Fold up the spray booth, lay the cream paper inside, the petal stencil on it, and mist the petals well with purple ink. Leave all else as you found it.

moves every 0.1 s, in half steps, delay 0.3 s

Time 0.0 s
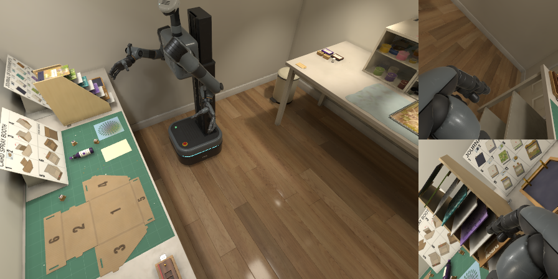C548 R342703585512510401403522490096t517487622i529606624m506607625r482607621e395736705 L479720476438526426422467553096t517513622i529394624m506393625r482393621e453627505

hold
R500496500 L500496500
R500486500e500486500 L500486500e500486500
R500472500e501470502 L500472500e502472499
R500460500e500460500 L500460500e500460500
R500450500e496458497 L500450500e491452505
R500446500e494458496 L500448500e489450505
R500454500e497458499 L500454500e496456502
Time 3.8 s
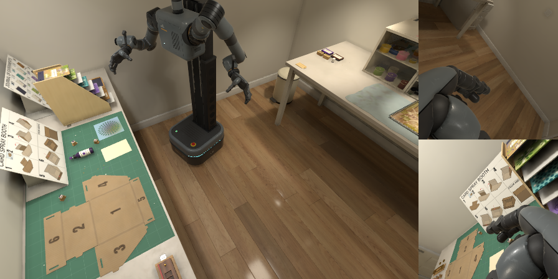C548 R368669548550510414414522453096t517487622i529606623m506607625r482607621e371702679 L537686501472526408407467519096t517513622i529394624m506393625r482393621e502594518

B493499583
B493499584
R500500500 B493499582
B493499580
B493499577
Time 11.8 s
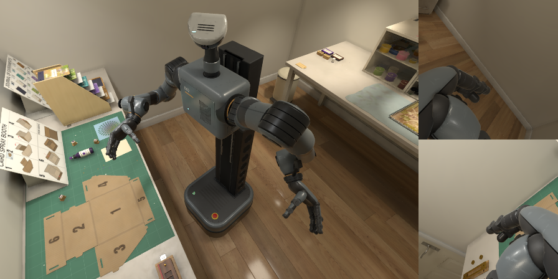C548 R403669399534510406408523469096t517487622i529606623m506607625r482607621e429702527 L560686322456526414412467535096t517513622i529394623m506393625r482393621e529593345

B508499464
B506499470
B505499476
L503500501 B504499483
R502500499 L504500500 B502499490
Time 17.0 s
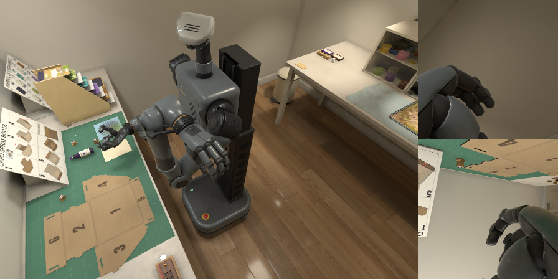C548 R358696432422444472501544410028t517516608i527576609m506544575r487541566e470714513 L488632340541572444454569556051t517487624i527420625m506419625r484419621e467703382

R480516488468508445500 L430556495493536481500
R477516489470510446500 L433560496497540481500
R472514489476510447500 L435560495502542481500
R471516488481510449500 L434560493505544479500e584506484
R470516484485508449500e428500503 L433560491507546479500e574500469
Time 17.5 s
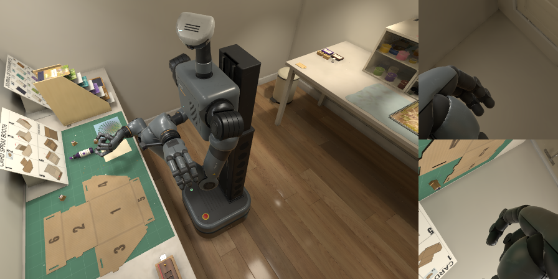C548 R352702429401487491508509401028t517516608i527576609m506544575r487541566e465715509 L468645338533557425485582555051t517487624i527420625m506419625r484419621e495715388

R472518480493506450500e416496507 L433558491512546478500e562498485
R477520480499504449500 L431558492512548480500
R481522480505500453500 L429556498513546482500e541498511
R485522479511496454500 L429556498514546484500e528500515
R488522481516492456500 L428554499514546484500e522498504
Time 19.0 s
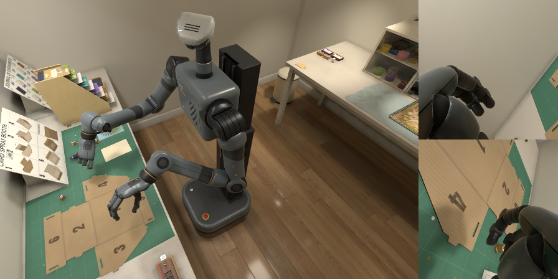C548 R338723419452588505521517404028t517516608i527576609m506544575r487541566e410700499 L410697342478582448582545535051t517487624i527420625m506419625r484419621e516714382

R492518488495490471500 L449552510521526492500
R495516487492492471500 L452548511521524494500
R497514486491492473500 L456542511521522494500
R501512484487492475500 L461534511521520494500
R504510482487494475500 L462532510520520495500
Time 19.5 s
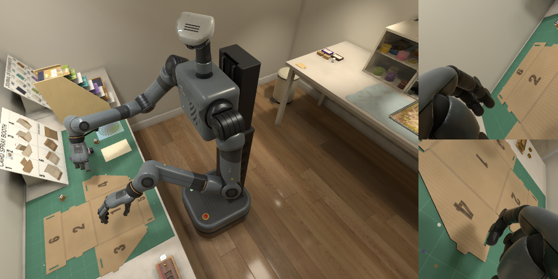C548 R335728416479598500534507406028t517516608i527576609m506544575r487541566e401693490 L395714347476593472593530520051t517487624i527420625m506419625r484419621e509713375

R508508480486494476500 L467528510521518496500
R510504479486494478500 L470522511519514497500
R506502486490496485500 L481510507513510498500
R502500495 L493502504
hold
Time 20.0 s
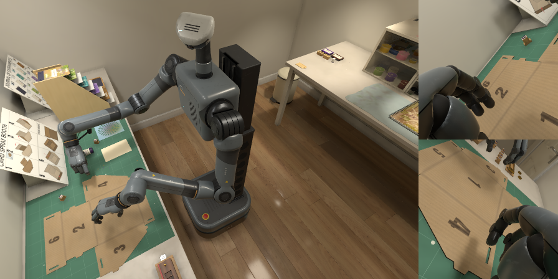C548 R336731412500599489540489409028t517516608i527576609m506544575r487541566e398687483 L386724351479597493597522508051t517487624i527420625m506419625r484419621e503711370

hold
R509530495 L495524498500498487500
R516562487 L489550496502498472500
R517568485 L484558495502500468500
R512554489500502500500 L485554496503500470500
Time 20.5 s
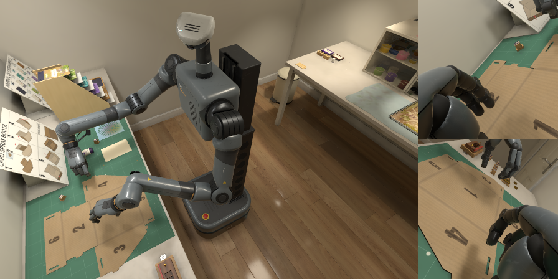C548 R337732409507598484540483410028t517516608i527576609m506544575r487541566e397686480 L384725352480598499598520505051t517487624i527420625m506419625r484419621e499710368

R509536495 L492544497503500479500
R504524500 L498536501501500488500
R503514501 L501530502
L499528498
L498520496
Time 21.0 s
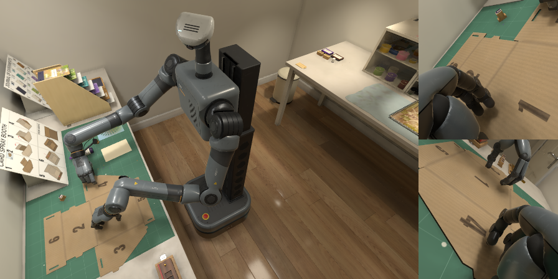C548 R341745407507598484539483410027t518516607i527576609m506544575r487541566e399687478 L382740351506600501600494506051t517487624i527420625m506419625r484419621e489707366

hold
Li500497501m500498501
Lm500497501
L501520497i500496501
R502508495 L501524497
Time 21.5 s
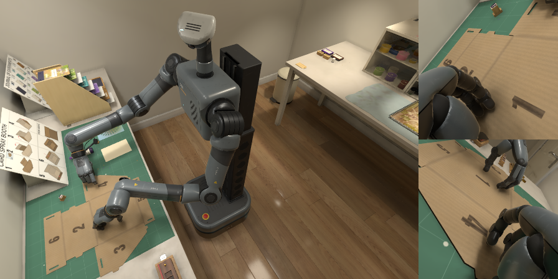C548 R341745407506599484540483410027t516517607i527576609m506544575r487541566e399687477 L381742352505600500600495506049t517487624i526422624m506421624r484419621e490707366

R504502491t502499501 L501530497i500495501m500496501
R505502488 L503530496
R504504487 Li501493501
R504504487 Li501492501
R504504487 Li501491501m500495501
Rt502502499
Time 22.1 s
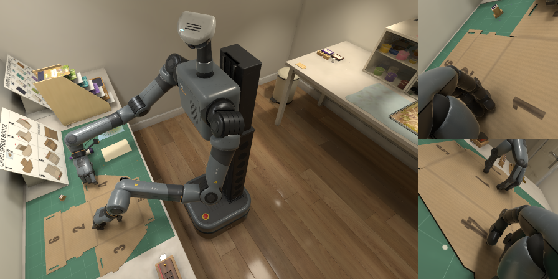C548 R342745406506599484540483410029t517514608i527576609m506544575r487541566e400688477 L381742352503600500600497506048t517487624i526423624m506421624r484419621e490707366

Rt502503499 Li501490501
Rt502504499 Li501489500m500495501
hold
Rt502505498 Li501488500
R504502489502500499500 Li501488501
R504500489504500500500t503506498 Li501487501
R503496487505498502500
R503492487506498504500t503505497 Li501486501
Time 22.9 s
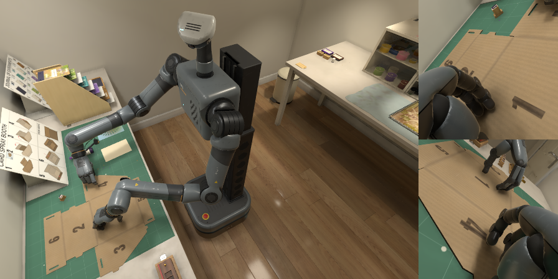C548 R342745406506599485539484409029t517514609i527576609m506544575r487541566e400688477 L381742352503600500600497506050t517487624i526422624m506419624r484419621e490708366

R504488485509500504500t503506497 Lm500496502
R505488484513500504500 Li501485501
R504486482517500507500 Li501485500
R506484481518500509500t502505497
R507480479521500510500 Li502484500
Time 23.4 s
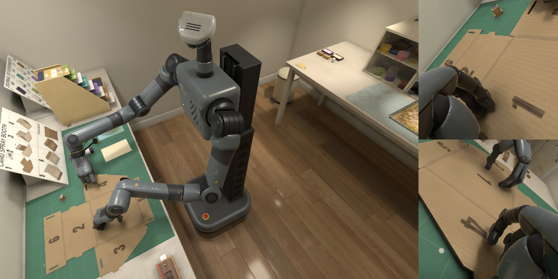C548 R342742406501600493540493409028t518516608i527576609m506544575r487541566e400688478 L381742352503600500600497506050t517487624i526422625m506419625r484419621e490708366

R509478478523500511500
R510476475524500512500t501504497
R511476472527500513500
R511476472530498514500 Li501487499
R511478472530498514500 Lm500497501
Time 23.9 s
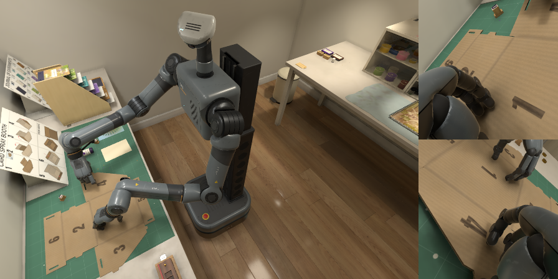C548 R342737405491599514539516409027t518517608i527576609m506544575r487541566e399687476 L381742352503600500600497506052t517487624i527419625m506419625r484419621e490708366

R512482470527500513500
R512484470525500514500t500503497 L501530497i501492500
R511486472524500512500e494474474 Li501494500
R510490475521500510500t500502497e493474477 Li500495500
R506498481512500505500 Li500497500
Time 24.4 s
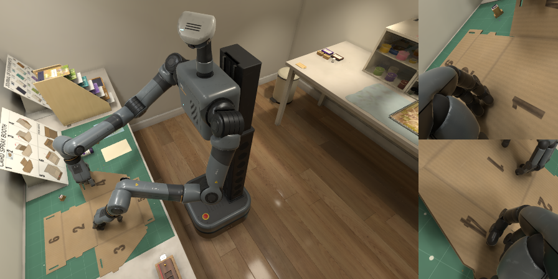C548 R344730402478590538535543417026t518517607i527576609m506544575r487541566e399681468 L381742352503600500600497506054t517487624i527414624m506419624r484419621e490708366

R503506487503498501500t500501498 Li500498501
R496516497489498492500 Li500499501
R492524506477500485500t499501498 Li500500501
R488526513473500482500t499501498 Li500501500
R487524513471498483500t499501499 Li500501500
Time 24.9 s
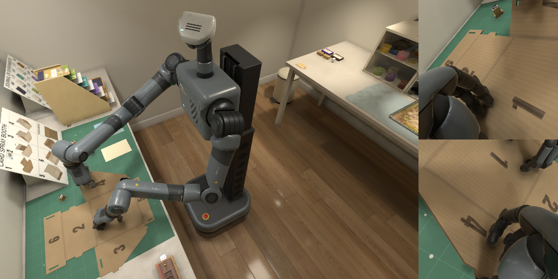C548 R345728400475587543534550420026t518517607i527576609m506544575r487541566e397679467 L381742352502600500600498506054t517487624i527414625m506420625r484419621e490708366

R488520513470498484500 Li500502500
R489518510470500484500t499500499 Li500502500
R489518510467500483500t499499499 Li500503500
R488518513468500485500t500499500 Li500504500
R488518513468500485500t500498500 Li500505501m500494502
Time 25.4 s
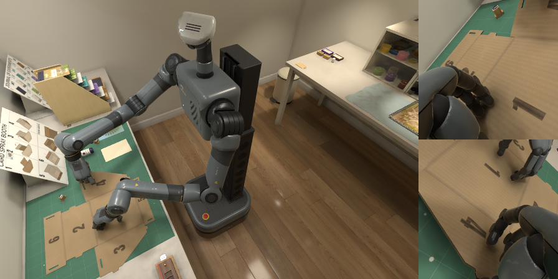C548 R343733404488598518539521410025t517518607i527576609m506544575r487541566e398685477 L381742352502600500600498506053t517487624i527415625m506420624r484419621e490708366

R488520513468500485500t500498501 Li499505501
R488520513468500485500 Li499506501
R490520512470498486500 Li499507500
R492514506482500491500
R496508500496500496500 Li499508500m500493501
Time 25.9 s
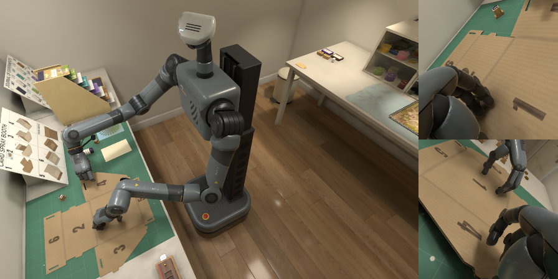C548 R341737407502599486540487409027t517517607i527576609m506544575r487541566e399689483 L381742352502600500600498506052t517487624i527416625m506420625r484419621e490708366

hold
Li499508499
Li499509499m500493501
R496502497
R496504496 Li499510500
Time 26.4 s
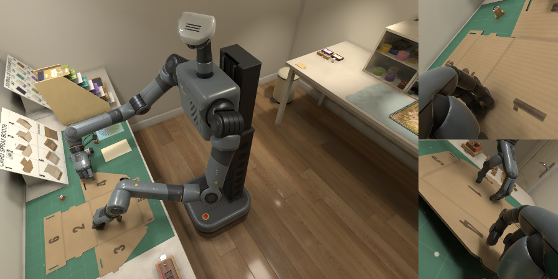C548 R341738408506597478540478411027t517516607i527576609m506544575r487541566e399689483 L381742352502600500600498506052t517487624i527417625m506420624r484419621e490708366

R494506496
Li499511500
hold
hold
R498512496502500499500 Li499511499
R501522493504500500500 Lm500495502
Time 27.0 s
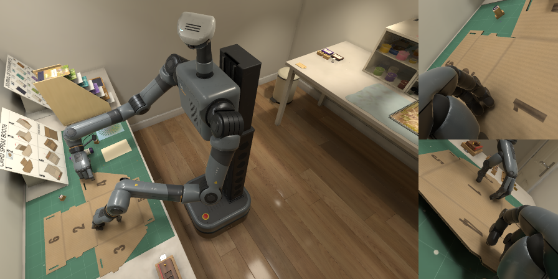C548 R340739408506597478540478411027t517516607i527576609m506544575r487541566e399689482 L380742352502600500600498506052t517487624i527418625m506418624r484419621e490708366

R508520480 Li499512499
R515510468500500500500
R519494461496500500500 Lm500496502
R521478458493500499500 Li500502500
R522458464488500499500 Li500499500m500498502
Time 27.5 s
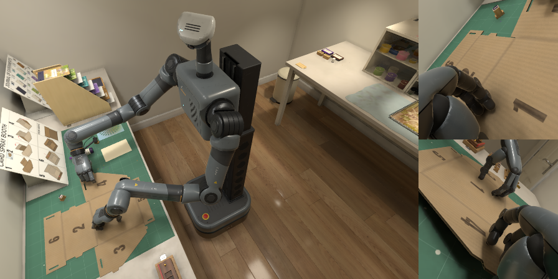C548 R342742404506598480540479411027t517516607i527576609m506544575r487541566e400689480 L380742352502600500600498506048t517487624i526427624m506417624r484419621e490708367

R524442472485500501500 Li500497500
R532442466488500504500t501501500 Li500495501
R536444460496500506500 Li501494501m500498503
R539452453500500509500 Li501492501m500499503
R541462448500500509500 Li501491501m500500503
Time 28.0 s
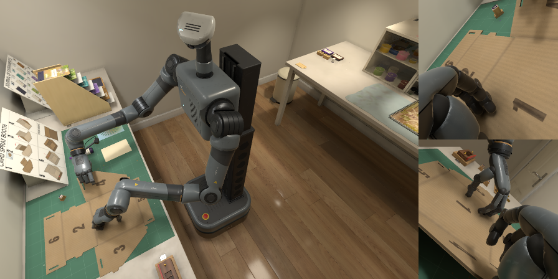C548 R349729395504595470540471413028t517516608i527576609m506544575r487541566e404694482 L381742352503600499600497506048t517487624i526428624m506417624r484419621e490708366

R544474442502500508500t501501499 Li501491501
R540484446500502509500e509506491 Lm500501503
R517502485487500500500e511512517 Li501493500m500501502
R488520529474498488500
R472528552469498482500
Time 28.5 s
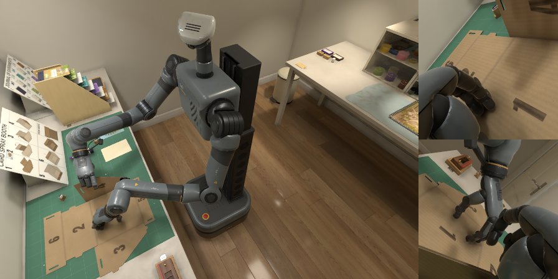C548 R360720383497596471542475413027t517516608i527576609m506544575r487541566e407696480 L381742352502600500600498506051t517487624i526422625m506417625r484419621e490708366

R472528552468498480500 Li500502500m500502502
R475528548466498481500
R475528548466498481500 Li500503500
R475528548469498482500
R478526545471498483500t500499500 Li500504500
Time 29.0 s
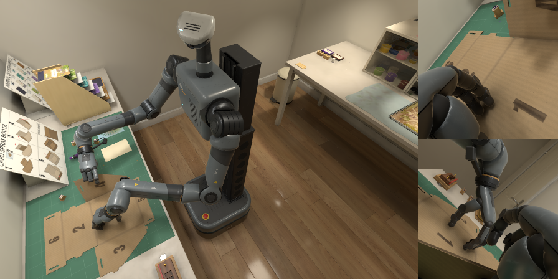C548 R357724393508583445538446425027t518517607i527576609m506544575r487541566e411701487 L380742352502600499600498506053t517487624i527417625m506418625r484419621e490707366

R486518525483498488500 Lm500502501
R492508506 Li500504500
R496502497500500500500
hold
Ri500501501 Li500504500
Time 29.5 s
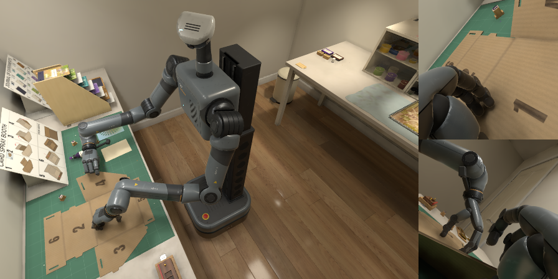C548 R353728402518568429532428439027t518516607i527576609m506544575r487541566e410700488 L380742352502600499600498506052t517487624i527418625m506419625r484419621e490707366

R498502496t500499503i500504506m500500504 Li500505500
Rt499492511i501513513m500505522
Rt499481515i502522514m500528543
Rt500474510i502524507m500552542 Li499506500
Ri501514501m500552525
Rm500536507
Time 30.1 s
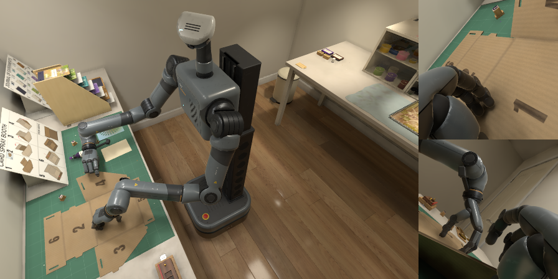C548 R353728402517568429532428439038t517511615i527586619m506545590r487541566e410700488 L380742352502600500600498506052t517487624i527418625m506419625r484419621e490707366

Rt500497500i500502500m500517500 Lm500502501
Rt500498500 Li499507500
hold
Rt500506502i499493502m500498500 L512526496
Rt500505502i499495502m500495500 L514504493
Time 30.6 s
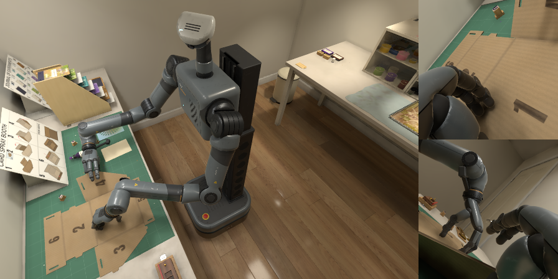C548 R353728402517568429532428439096t517488622i529606623m506605625r487541566e410700488 L380742352502600500600498506052t517487624i527418625m506419625r484419621e490707367

Rt500505501i499494501 L516476487i499507500
Rt500505500i500495500m500495500 L516462478499510494500i500499500
Rt500506500m500495500 L518462473499520498500i500496500m500500499
Rt499505500i500496500m500495500 L524478468501528497500i500495500m500499499
Rt499505500i500496500m500495500 L526488462501530497500
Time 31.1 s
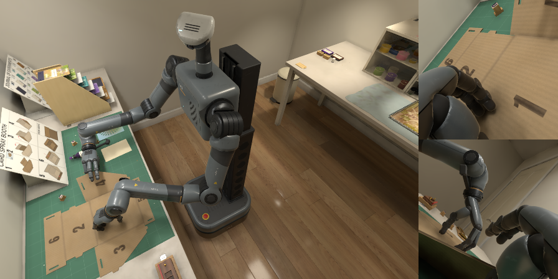C548 R353728401518569429532428438091t517493624i528599625m506602625r487541566e410700488 L382739350505600500600495505048t517487624i526425625m506421626r484419621e490706364

Rt500505500i500496500m500495500 L525492461500532500500m500499500
Rt500505500i500496500m500495500 L526494462500532500500
Rt500506500i500496500m500495500 L526494462500532500500
Rt500505500i500496500m500495500 L526494462500530500500
Rt500505500i500496500m500495500 L528494461500530500500
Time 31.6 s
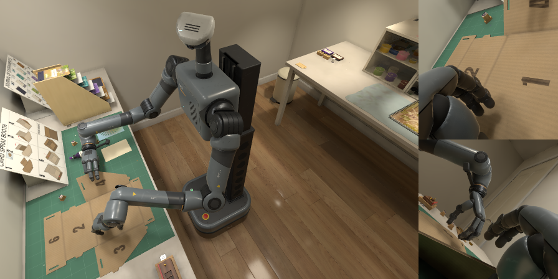C548 R353728402517569429532428438077t517501623i528593625m506595625r487541566e410700488 L388735341506600498598493481050t517487624i527420625m506420625r484419621e493702357

Rt500505500i500496500m500495500 L528494461500532500500
Rt500505500i500496500m500495500 L527494460502532499500
Rt500504500i500496500m500495500 L524494463501530497500
Rt500504500i500496500m500495500 L515496477499518498500
Rt500504500i500496500m500495500 L505498493500506500500
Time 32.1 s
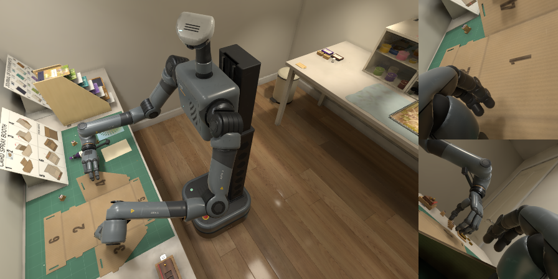C548 R353728402517569429532428438061t517509624i527586625m506586625r487541566e410700488 L396733330505600496586494450051t517487624i527420625m506420625r484419621e494695347

Rt500504500i500495500m500495500
Rt500504500i500495500m500495500
Rt500504500i500495500m500495500
Rt500504500i500495500m500495500
Rt500504500i500495500m500495500
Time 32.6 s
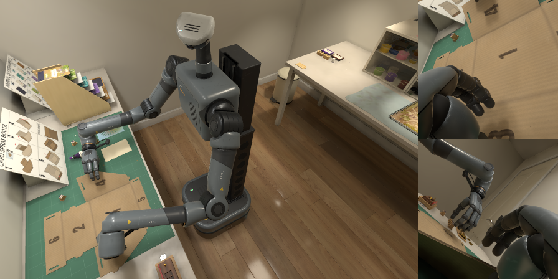C548 R353728402517569429532428438049t517514624i527581625m506579625r487541566e410700488 L399732326505600496580494440051t517487624i527420625m506420625r484419621e494694346

R504498503t500504500i499494500m500495500
Rt500504500i499494500m500495500
Rt500504500i499494500m500495500
Rt500504500i499494500m500495500
Rt500504500i499494500m500495500
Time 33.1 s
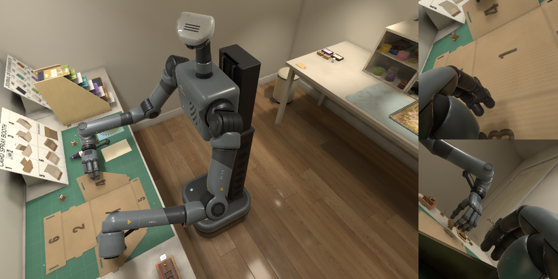C548 R353728402517569429532428438034t517521624i526572625m506570625r487541566e411701489 L399732326505600496580493440051t517487624i527420625m506420625r484419621e494694346

Rt500504500i499494500m500495500
Rt500504500i499494500m500495500
Rt500504500i499494500m500495500
Rt500505500i499493500m500495500
Rt500505500i499493500m500494500
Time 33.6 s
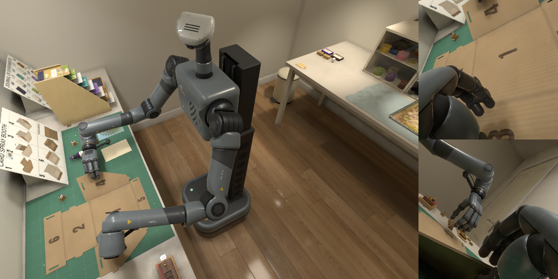C548 R353728402517569429532428438020t517526624i525562625m506563625r487541566e411701489 L399732326505600496580493440051t517487624i527420625m506420625r484419621e494694346

Rt500505500i499494500m500494500
Rt500506500i500496499m500494500
Rt500505498i500496498m500498498
Rt501515494i499492496m500495496r500500498
Rt503525489i499487494m500491493r500500497
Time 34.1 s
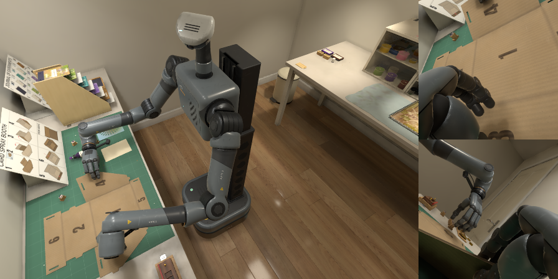C548 R353728402517569429532428438005t517532624i524553626m506554625r487541566e411701489 L399732326505600496580493440051t517487624i527420625m506420625r484419621e494694346

Rt504530486i499485493m500489493r500500497
Rt504528487m500490494r500500497
Rt504528487i499483492m500489494r500500497
Rr500500497
Rr500500497
